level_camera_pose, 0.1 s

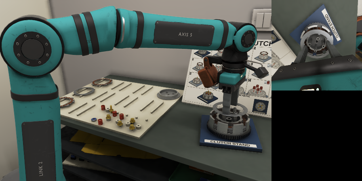R 289 350 693, 0 100 0, -63 0 -78, 63. Camera 1312, -2 37 93, 100 6 0
R572587423500600500437500422063

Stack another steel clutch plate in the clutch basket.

R572589423500600499437500422067
